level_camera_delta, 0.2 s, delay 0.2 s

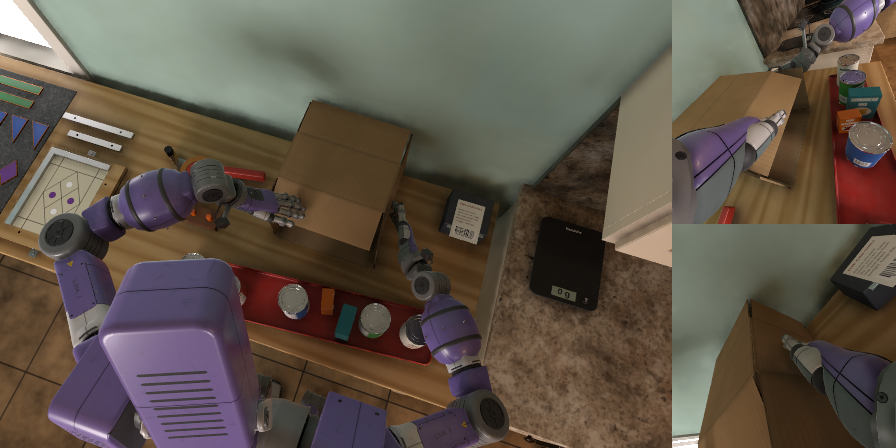R 102 1067 391, -88 9 46, 45 48 75, 28, tips 55 104 75, 27 141 101, 4 154 102, -18 145 97. L -172 1020 364, -12 97 -22, -92 -19 -33, 28, tips 56 -104 74, 27 -142 99, 4 -152 103, -18 -147 95. Base. Camera 1219, 1 94 34, 100 -1 0

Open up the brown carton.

R500500500500500500501i500503496m500500500r500501499 L497483502499500502501t500500500i500496496m500502503r500504505 B500500500
